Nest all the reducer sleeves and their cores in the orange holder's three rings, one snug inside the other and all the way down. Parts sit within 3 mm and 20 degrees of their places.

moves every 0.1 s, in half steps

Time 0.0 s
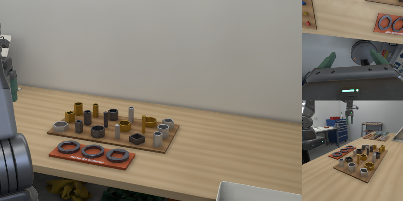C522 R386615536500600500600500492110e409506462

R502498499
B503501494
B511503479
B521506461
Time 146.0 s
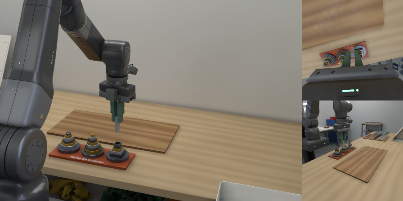C522 R478638552500600501590500456012e444514496

R506500432500472500500
R505500448499480498500
R503502466499486498500
R500506483
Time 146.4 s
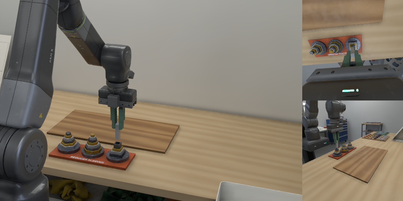C522 R479639541500600501596500471012e444510490

R498510494
R500508500
hold
R499498498
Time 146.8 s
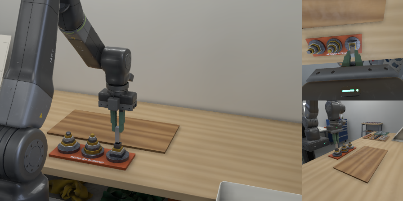C522 R479640540500600500596500472012e445511491

hold
hold
R499502498
R499504498
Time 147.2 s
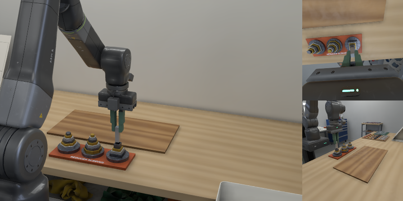C522 R479641540500600500596500472012e445511491

R499506498
R499506498
R500510497
R500514497
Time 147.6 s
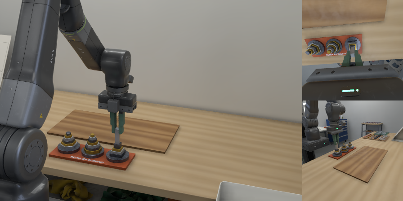C522 R479642540500600500596500472012e445512492

R499520498
R498528497
R498536497
R499542498
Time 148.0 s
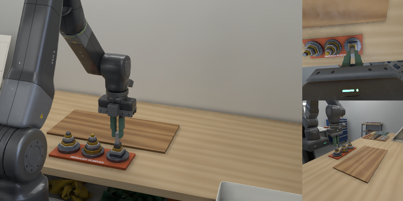C522 R479646540501600501596500472012e446513495

R499542498
R498536497
R498530497
R499524498
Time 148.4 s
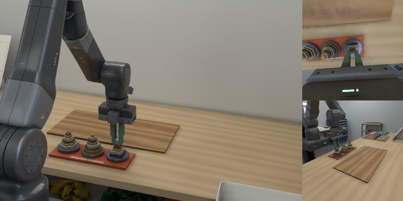C522 R479652540501600501596500472012e448516499

R499524498
R499522498
hold
hold
R499508498498500501510
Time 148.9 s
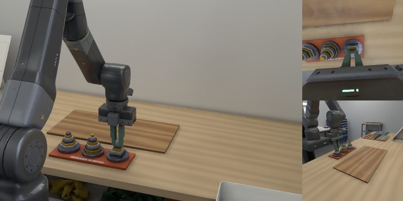C522 R479653540501600501596500472012e448517500

R499500498498500501513
R498498497
hold
hold
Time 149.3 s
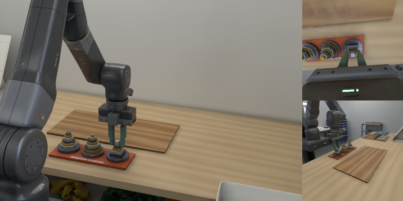C522 R479653540500600500596500472025e448517500

R502496499
R502490499
R499484498
R499480498
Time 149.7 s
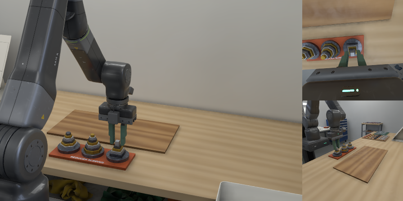C522 R479651540500600500596500472025e448516499

R499482498500500500482
R499486498
hold
hold
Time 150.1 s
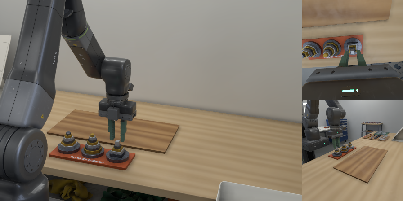C522 R479649540500600500596500472025e447515497

hold
R499498498502500499491
hold
hold
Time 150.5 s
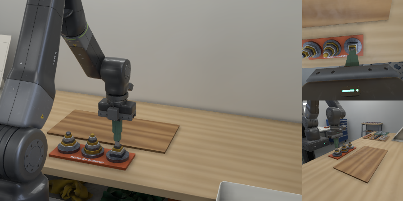C522 R479648540500600500596500472000e447514496

hold
R500502500
R499506498
R499510498
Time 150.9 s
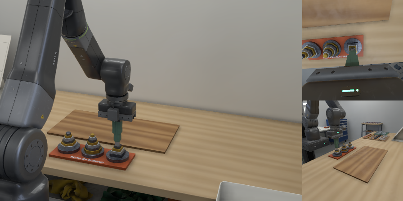C522 R479649540500600500596500472000e447515497

R499514498
R499520498
R500524497
R500520497
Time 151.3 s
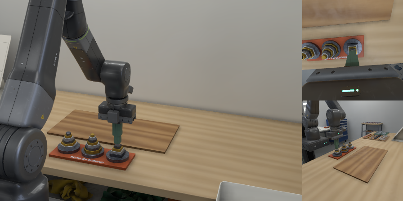C522 R479651540501600501596500472000e447516499

R499518498
hold
hold
R499508498
R499496496
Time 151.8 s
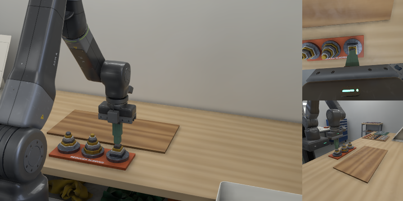C522 R479651540501600501596500472000e447516499

R497484490
R493468480500500500540
R487444458500500500540
R482424437500500500540
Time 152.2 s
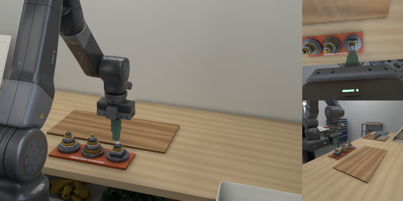C522 R478647537500600500596500472000e445511491

R480414431500502500540
R482416439500500500540
R489436461498500501537
R494462482
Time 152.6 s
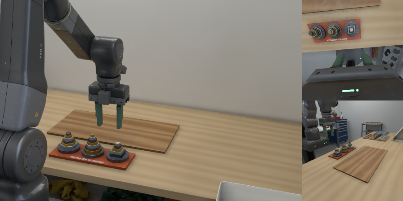C522 R474628523500600500596500472060e438502470

R499484496
R500494500500500500500
hold
hold
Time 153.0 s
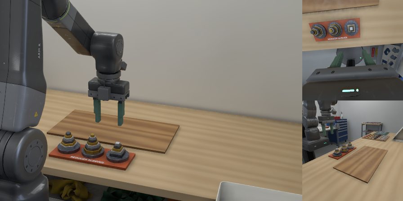C522 R474626523500600500596500472060e438502468

R499500498
hold
hold
hold
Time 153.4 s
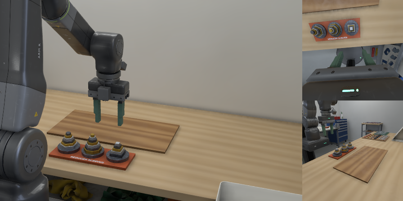C522 R474626523500600500596500472060e438502468

hold
hold
hold
hold
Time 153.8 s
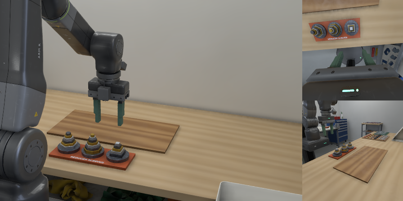C522 R474626523500600500596500472060e438502468

done
